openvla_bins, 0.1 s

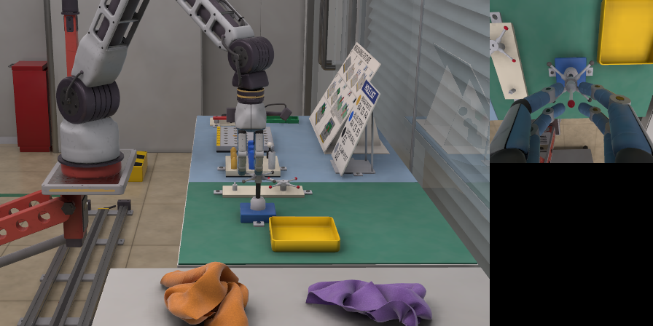R 11 8 1827, -1 96 28, 3 28 -96, 21, tips 18 -19 146, 18 19 146, -18 19 146, -18 -18 146. Camera 1534, 1 -96 -29

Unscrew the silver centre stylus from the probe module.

129 128 131 128 172 142 43 128 128 128 128 128 128 128 128 128 128 128 128
